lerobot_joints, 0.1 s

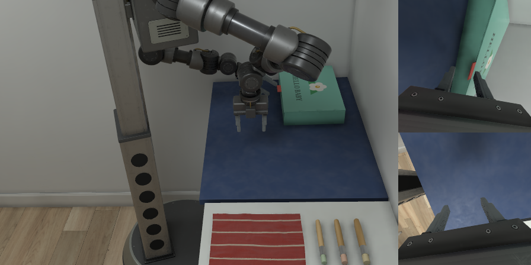R joints 68 39 -122 131 -56 -43 99, 271 -233 152, 3 10 -99, 95 -31 0, 73. L joints -12 1 -15 93 -1 -27 87, 469 130 65, 77 -24 -59, 56 -18 81, 44. Torso joints 941. Base. Camera -119 -1522 1093, 13 81 -57, 97 -22 -9
{"right_j1.pos": 67.6, "right_j2.pos": 39.2, "right_j3.pos": -121.5, "right_j4.pos": 131.0, "right_j5.pos": -55.6, "right_j6.pos": -43.4, "right_j7.pos": 99.0, "right_grip.pos": 66, "left_j1.pos": -12.2, "left_j2.pos": 1.3, "left_j3.pos": -15.1, "left_j4.pos": 92.5, "left_j5.pos": -0.8, "left_j6.pos": -26.5, "left_j7.pos": 87.4, "left_grip.pos": 40, "t1.pos": 940.5, "forward.pos": 0.0, "left.pos": 0.0, "turn_left.pos": 0.0}

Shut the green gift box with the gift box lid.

{"right_j1.pos": 67.6, "right_j2.pos": 39.2, "right_j3.pos": -121.5, "right_j4.pos": 131.0, "right_j5.pos": -55.6, "right_j6.pos": -43.4, "right_j7.pos": 99.0, "right_grip.pos": 73, "left_j1.pos": -14.1, "left_j2.pos": 1.7, "left_j3.pos": -15.0, "left_j4.pos": 96.9, "left_j5.pos": -0.4, "left_j6.pos": -32.8, "left_j7.pos": 86.9, "left_grip.pos": 47, "t1.pos": 940.5, "forward.pos": 0.0, "left.pos": 0.0, "turn_left.pos": 0.0}
